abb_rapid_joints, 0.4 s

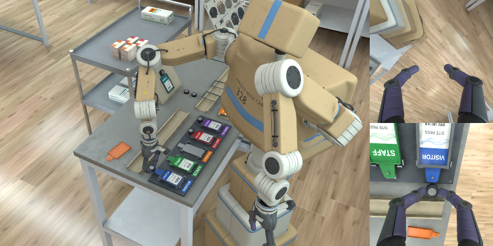R joints 85 24 -116 87 -61 -4 123, 393 -231 35, 0 0 -100, 87 50 -1, 24, tips 0 -19 146, 0 22 147. L joints 138 -17 146 126 36 18 73, 324 332 226, 0 0 -100, 22 98 0, 53, tips 0 35 146, 0 -35 147. Torso joints 624. Base. Camera 822 740 1204, -39 -64 -66, -85 52 0
T_ROB_R: MoveAbsJ [84.8,24.1,-116.4,87.0,-61.4,-3.6,123.4], vmax, fine, tool0;
T_ROB_R: g_MoveTo 24.1;
T_ROB_R: Set_thumb [0.0,-19.1,146.1];
T_ROB_R: Set_index [0.0,21.7,146.8];
T_ROB_L: MoveAbsJ [138.3,-17.1,146.2,126.0,35.8,18.4,73.0], vmax, fine, tool0;
T_ROB_L: g_MoveTo 53.4;
T_ROB_L: Set_thumb [0.0,35.3,145.9];
T_ROB_L: Set_index [0.0,-34.6,146.7];
Set_torso [624.1];
Set_base [0.0,0.0,0.0];

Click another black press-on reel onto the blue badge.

T_ROB_R: MoveAbsJ [84.9,23.8,-115.9,88.2,-62.0,-4.3,124.8], vmax, fine, tool0;
T_ROB_R: g_MoveTo 9.7;
T_ROB_R: Set_thumb [0.0,-7.8,142.4];
T_ROB_R: Set_index [0.0,5.5,141.7];
T_ROB_L: MoveAbsJ [138.4,-17.1,146.2,126.0,35.8,18.5,73.0], vmax, fine, tool0;
T_ROB_L: g_MoveTo 53.3;
T_ROB_L: Set_thumb [0.0,35.3,146.0];
T_ROB_L: Set_index [0.0,-35.3,146.8];
Set_base [0.1,0.2,0.0];
